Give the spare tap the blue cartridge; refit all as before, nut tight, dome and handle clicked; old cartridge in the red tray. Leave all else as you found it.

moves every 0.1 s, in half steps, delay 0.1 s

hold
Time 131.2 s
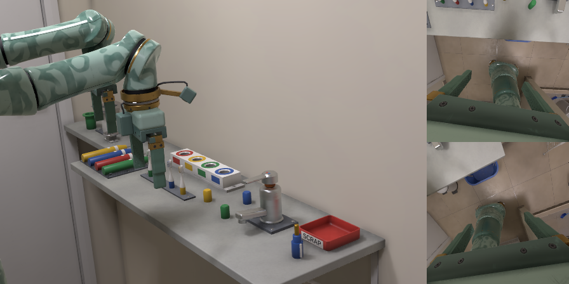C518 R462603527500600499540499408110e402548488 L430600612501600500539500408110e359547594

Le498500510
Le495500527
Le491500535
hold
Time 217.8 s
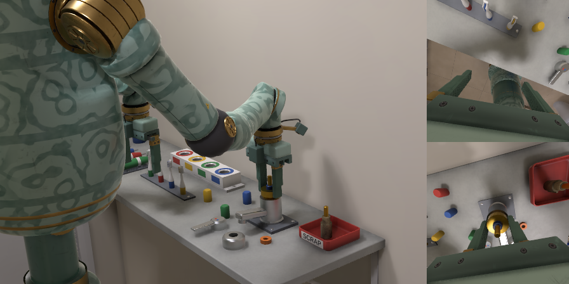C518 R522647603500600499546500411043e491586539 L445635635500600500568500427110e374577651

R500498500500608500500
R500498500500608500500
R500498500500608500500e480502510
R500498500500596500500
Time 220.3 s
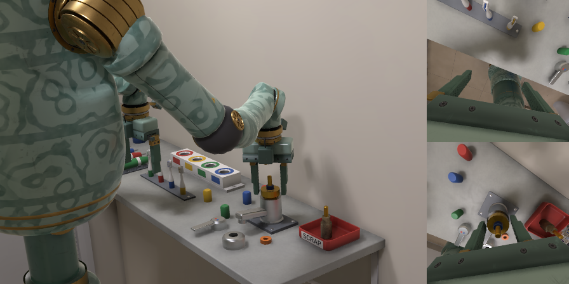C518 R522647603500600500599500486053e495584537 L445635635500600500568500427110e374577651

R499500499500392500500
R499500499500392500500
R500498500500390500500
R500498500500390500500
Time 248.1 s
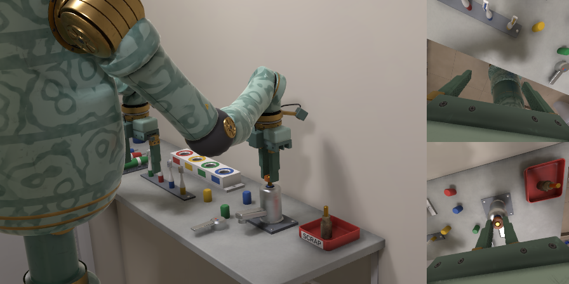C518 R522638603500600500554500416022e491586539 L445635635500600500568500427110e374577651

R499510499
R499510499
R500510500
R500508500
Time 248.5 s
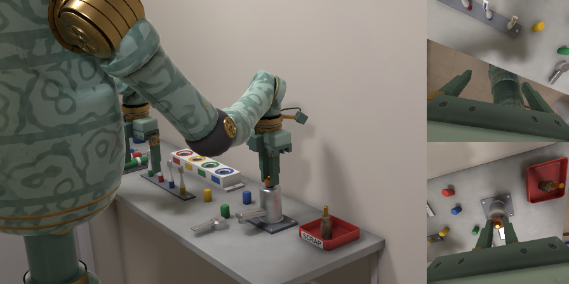C518 R522641603500600500554500416022e491586539 L445635635500600500568500427110e374577651

R500508500
R499510499
R500500500
hold
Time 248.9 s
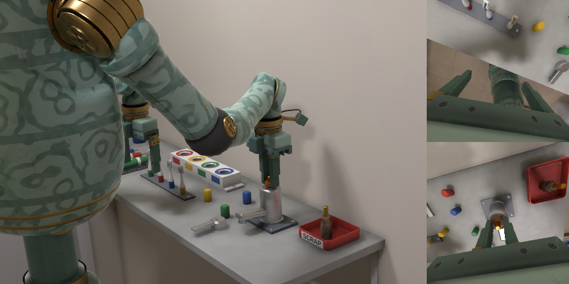C518 R522641603500600500554500416022e491586539 L444635635500600500568500427110e374577651

hold
hold
hold
hold
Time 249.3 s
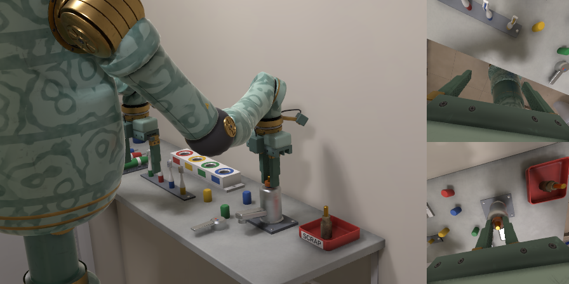C518 R522641603500600500554500416022e491586539 L445635635500600500568500427110e374577651

R499500499500500500520
hold
hold
hold
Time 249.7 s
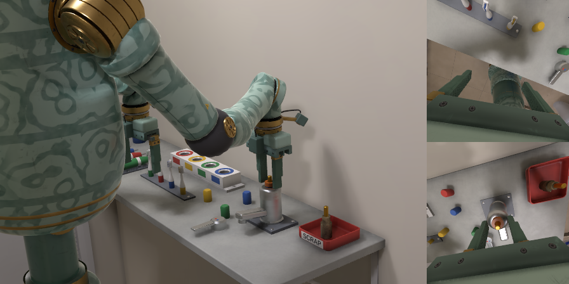C518 R522641603500600500554500416042e491586539 L445635635500600500568500427110e374577651

hold
R500484500
R497462500499498499505
R472458499
R436472496500500500505
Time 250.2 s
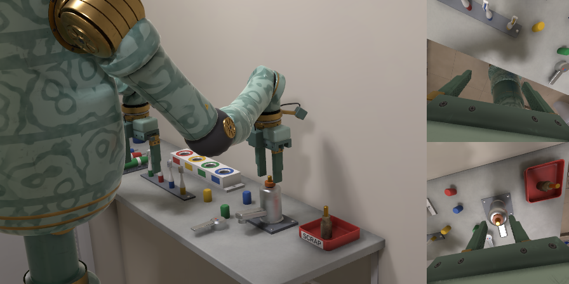C518 R522636603500600500555500416047e491586539 L445635635500600500568500427110e374577651

R413490493
R404504493500502500505
R407524493
R414542495
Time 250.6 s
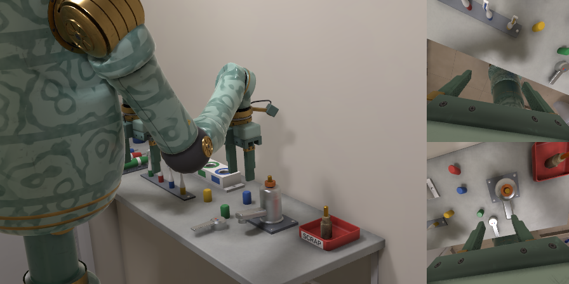C518 R503635602501600500554500416057e480592537 L444635635500600500568500427110e374577651

R435558497
R459568500
R480564499
R493550498
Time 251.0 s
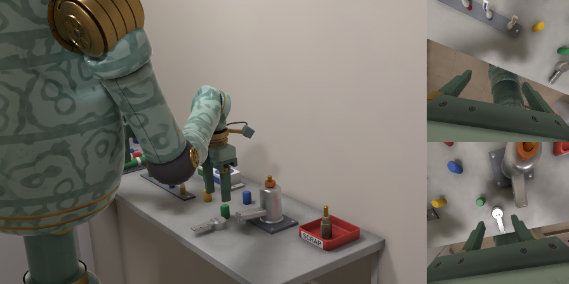C518 R491648602500600500554499416057e473596533 L445635635500600500568500427110e374577651

R499530499
hold
hold
R500516500
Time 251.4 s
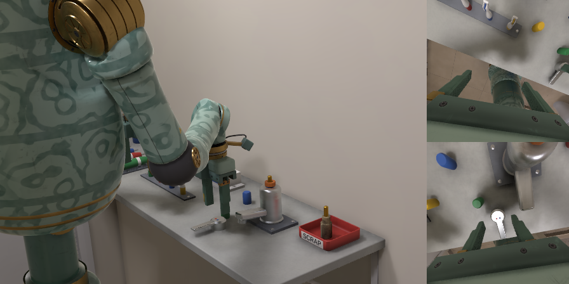C518 R490654601500600500554500416057e474596532 L445635635500600500568500427110e374577651

R500534500
R500536500
R499534501
R499532501
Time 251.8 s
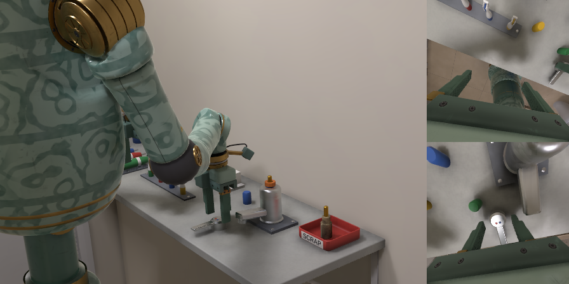C518 R491660601500600500554500416057e474596532 L445635635500600500568500427110e374577651

R500526500
R499514499
R499504499
hold
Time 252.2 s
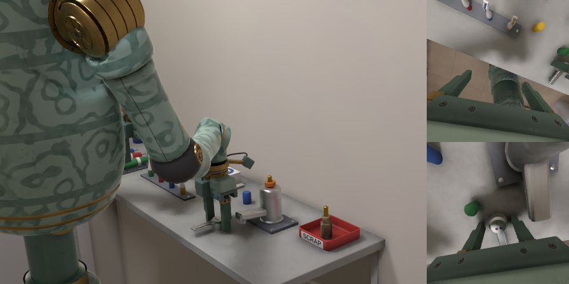C518 R490665601500600500554500416057e475596533 L445635635500600500568500427110e374577651

hold
R500500500500498500460
R500496500500498500460
R500478500500500500460e506500495
R499456499501502501490
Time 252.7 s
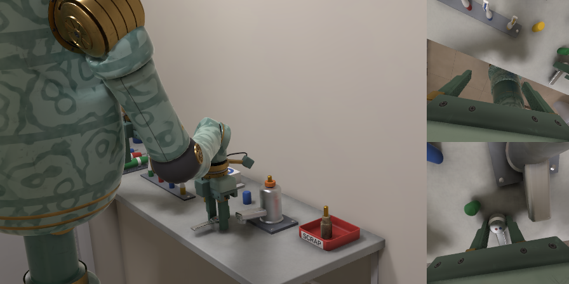C518 R490664601500600500555500417037e475596533 L445635635500600500568500427110e374577651

R501432499500500500490
R503414497500500500490
R514406501
R530410500
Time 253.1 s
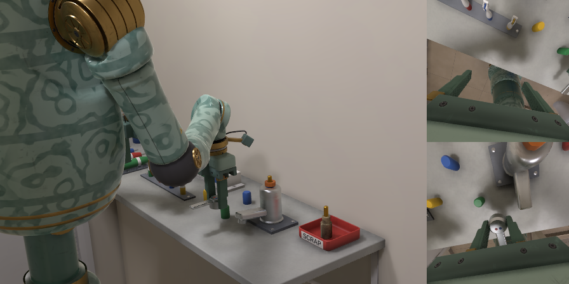C518 R491649601500600501555501416036e474597531 L445635635500600500568500427110e374577651

R554424502
R573442503e537476526
R586458505
R593472504
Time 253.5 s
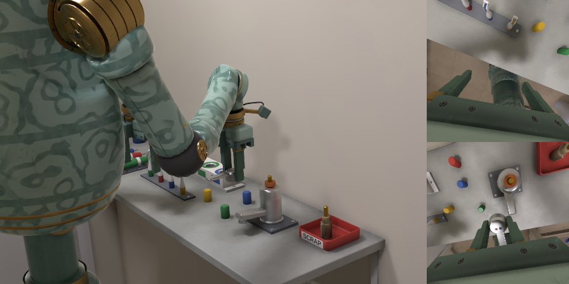C518 R503634602500600500555500416036e477594536 L445635635500600500568500427110e374577651

R585482504
R571488503
R545502502
R520514501
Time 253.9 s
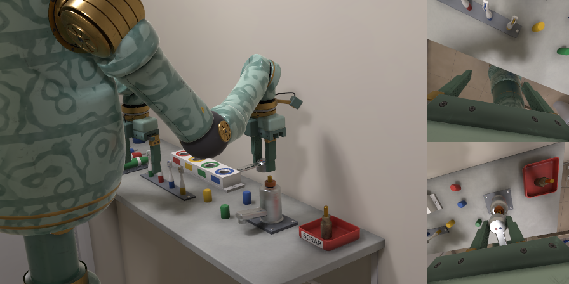C518 R521631603499600500554500416036e488587539 L445635635500600500568500427110e374577651

R507514499
hold
hold
hold
R497502500
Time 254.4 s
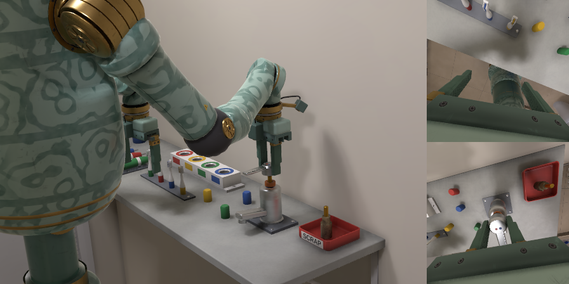C518 R522633603500600500554500416036e490586539 L445635635500600500568500427110e374577651

R497506500
R499508501
R500510500
R500510500
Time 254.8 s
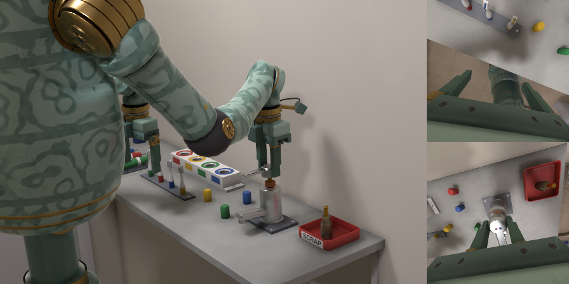C518 R522635603500600500555500416036e490586539 L445635635500600500568500427110e374577651

R499510499
R499510499500498500500
R499510499
R500510500
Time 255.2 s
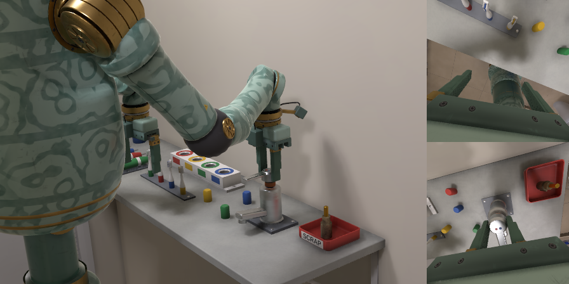C518 R522637603500600500555500417036e490586539 L445635635500600500568500427110e374577651

R500510500
R500508500
R499514499
R499518499
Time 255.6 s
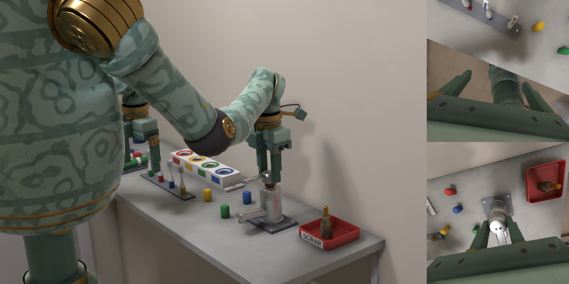C518 R522638603500600500555500417036e491586539 L444635635500600500568500427110e374577651

R499522499
R499528499
R501500501
R500500500
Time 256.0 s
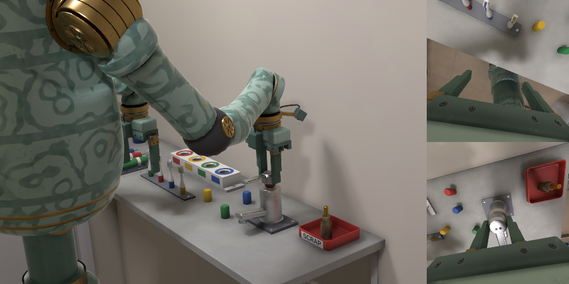C518 R522639603501600501555500417036e491586539 L444635635500600500568500427110e374577651

hold
hold
hold
hold
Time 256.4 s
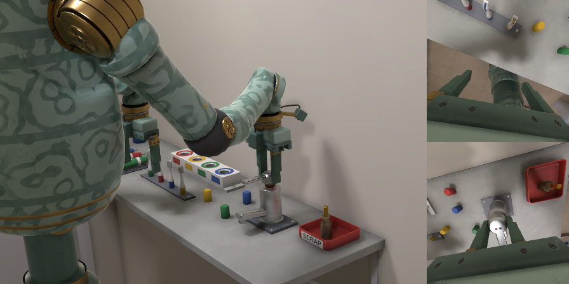C518 R522639603500600500555500417036e490586539 L444635635500600500568500427110e374577651

R500498500
R500496500
hold
hold
R500496500500500500522
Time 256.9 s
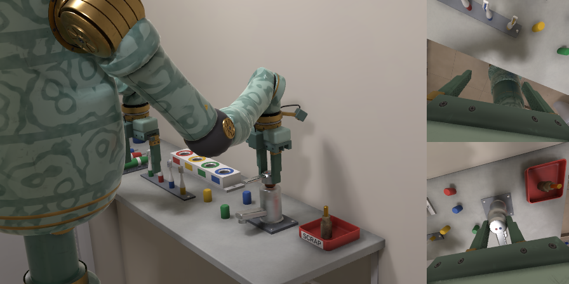C518 R522639603500600500555500417036e490586539 L445635635500600500568500427110e374577651

hold
hold
hold
R499490499
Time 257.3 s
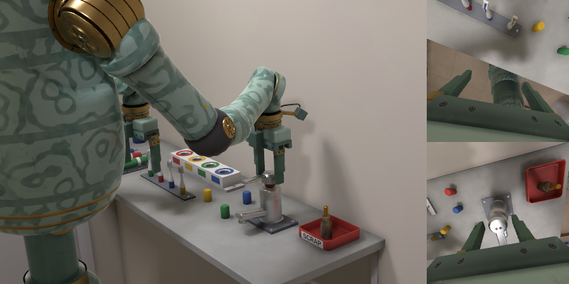C518 R522638603500600500555500417058e490586539 L445635635500600500568500427110e374577651

R499472499
R494452497
R488434492
R471434480500502500511
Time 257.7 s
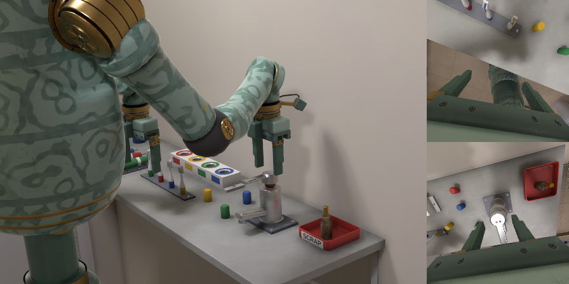C518 R521631603500600500555500417058e490586539 L445635635500600500568500427110e374577651

R449450465
R442468458499500499516
R455474468500500497500e483520472
R461482476e565502438
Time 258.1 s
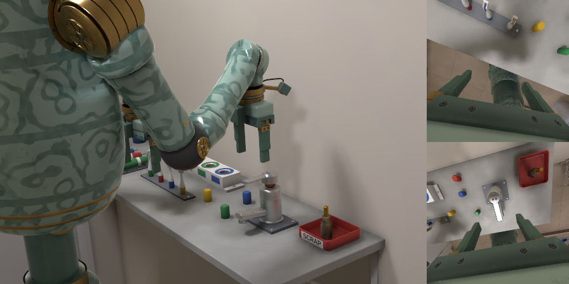C518 R511620597500600501555501417077e478592539 L444635635500600500568500427110e374577651

R464490473499500501503e588490433
R467494473e570484449
R474494483497500503500e545484469
R485498492497500503500
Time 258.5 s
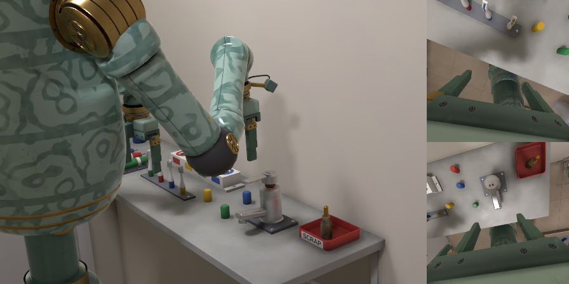C518 R504618591501600501555500416080e491591527 L445635635500600500568500427110e374577651

R494500497
hold
hold
hold
